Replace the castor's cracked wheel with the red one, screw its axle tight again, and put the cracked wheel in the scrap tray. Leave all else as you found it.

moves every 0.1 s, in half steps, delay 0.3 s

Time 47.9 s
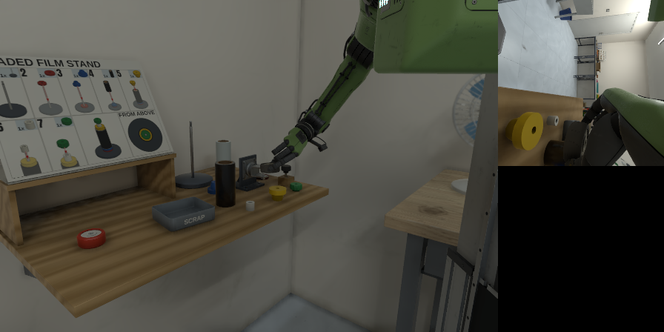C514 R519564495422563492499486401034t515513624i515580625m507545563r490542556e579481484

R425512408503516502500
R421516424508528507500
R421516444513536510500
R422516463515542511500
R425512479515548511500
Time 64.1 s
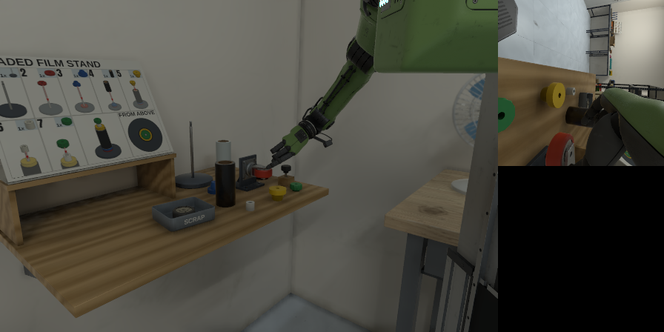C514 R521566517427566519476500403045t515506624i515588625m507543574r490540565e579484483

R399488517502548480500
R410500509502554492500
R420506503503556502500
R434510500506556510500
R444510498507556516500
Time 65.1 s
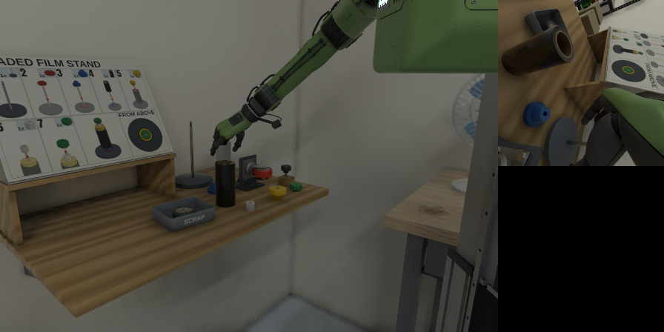C514 R482559525472580553415504448045t515506624i515588625m507543574r490540566e564471488

R478480490503558520500
R480478491499560518500
R480474491498562515500
R478468490493564512500
R478462490487564511500
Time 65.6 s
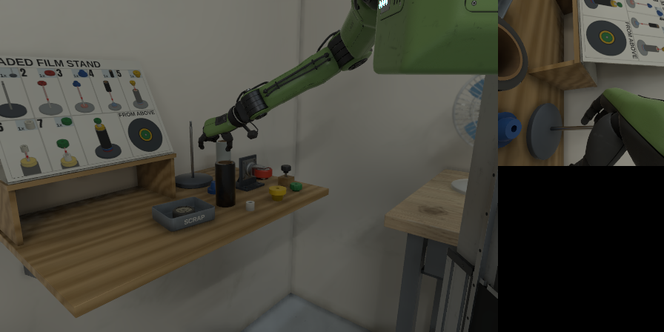C514 R475556524490574567401489498045t515506624i515588625m507543574r490540566e568486485

R482460492483564509500
R486458492480562507500
R486458492476560507500
R487458490472560505500
R491464488473552503500
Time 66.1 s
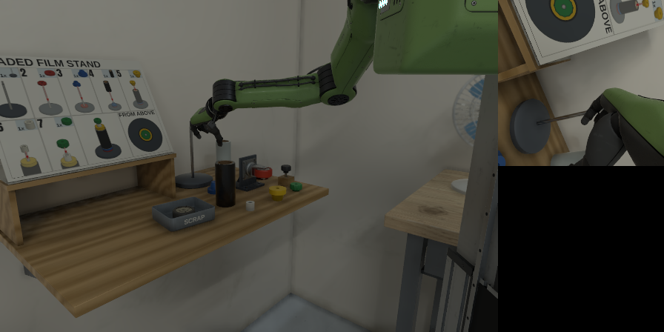C514 R471548521519580557418481554045t515506624i515588625m507543574r490540566e556507474

R492470486477540503500
R496478491483528502500
R499486493488518500500
R502492497496510500500
hold
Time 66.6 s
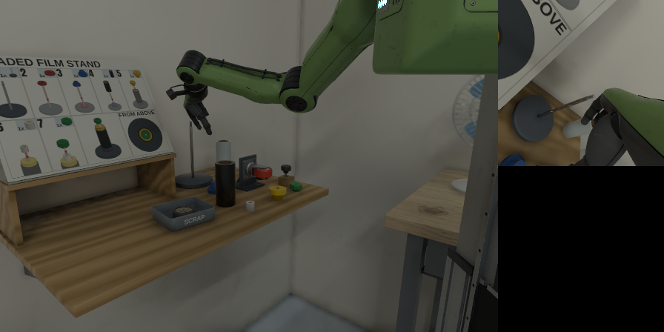C514 R467539516535591522455495589045t515506624i515588625m507543574r490540566e534509467

R502500501
hold
hold
B500500493
B500500479
R502500501 B500500462
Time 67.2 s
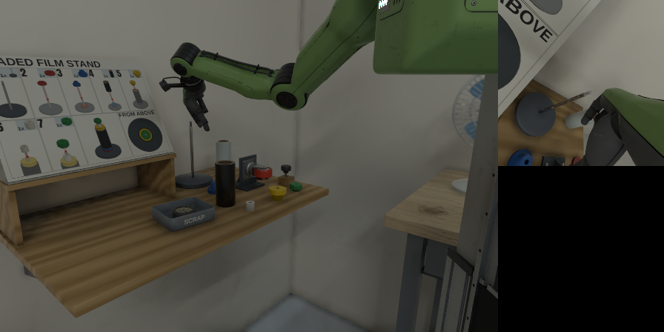C514 R467537515536592514463500593045t515506624i515588625m507543574r490540566e530507467

B500500449
R503500504 B500500439
B500500431
R500498500 B500500426
R501498498 B500500427
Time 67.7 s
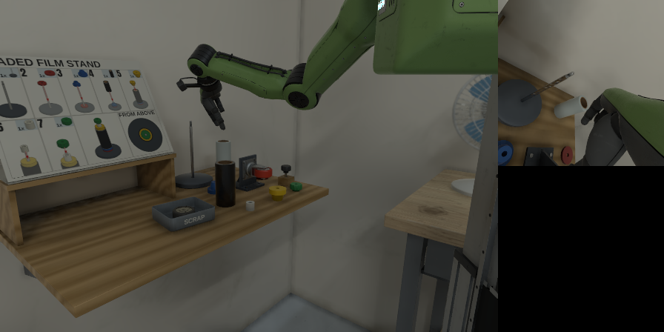C514 R483537525538592511472500596045t515506624i515588625m507543574r490540566e540507471

B500500430
R501500498 B500500436
B500500444
B500500457
R497500498 B500500471
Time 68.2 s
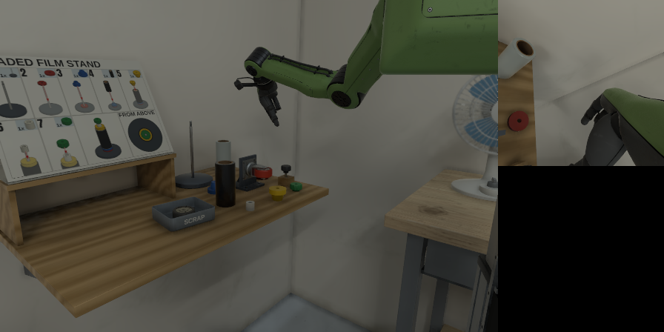C514 R529537544539592501498500600045t515506624i515588625m507543574r490540566e570507477

B500500487
R495498497
R497498498
R498500499500500500500
hold
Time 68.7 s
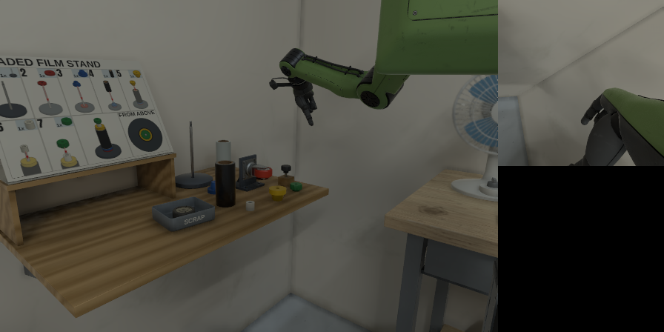C514 R555537550539592495512500599045t515506624i515588625m507543574r490540566e586507477

hold
R493508496t500502500i500498500
R484518491501498503500t500504500i500495500
R475534484502496505500t500504500
R465550476501494510500t500501500i500499500
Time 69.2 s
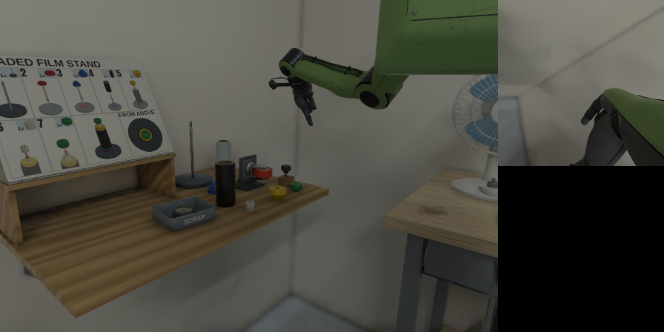C514 R555537549539592495512500599045t515506624i515588625m507543574r490540566e586507477

R453564469501492514500t500505500i500495500m500500499r500500499
R447574464502492517500t500502500i500499500m499500500r500500501
R447580464501490519500t500503500i500496500r500501500
R452578466502488517500t500499500i500501500m500500501r500500501
R463572472501488514500
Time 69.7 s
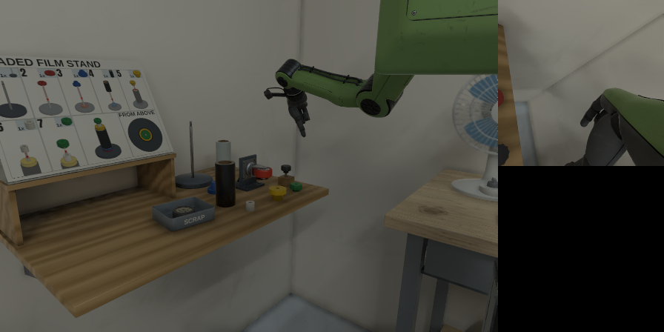C514 R547548544532595498507500600038t515510624i515583625m507543574r490540566e585513473

R472566480499488511500t500499500i500502500
R484552488499490506500
R491538495501490503500
R497526498
R499516497500496500500
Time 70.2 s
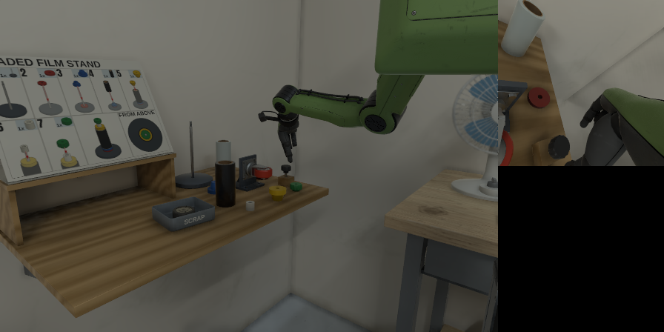C514 R536568537519598500497500600037t515511624i515582625m506543574r490540567e585522464

hold
R500502500
hold
hold
hold
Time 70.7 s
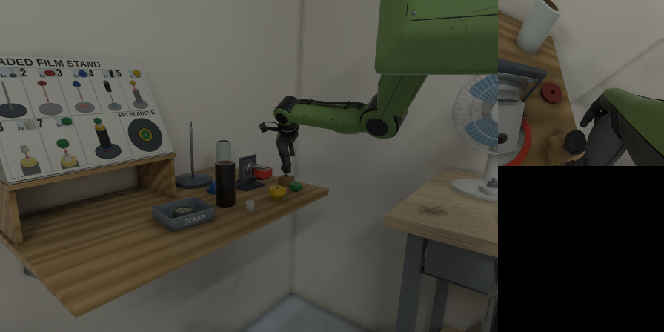C514 R535574536518598501492500600037t515511624i515582625m506543574r490540567e585524462

hold
hold
R500498500
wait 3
R497502501502498501500t500505500i500495500
R496504500
Rt500505500i500495500
R498502499500500500500t500504500i500495500
Rt500504500i500495500
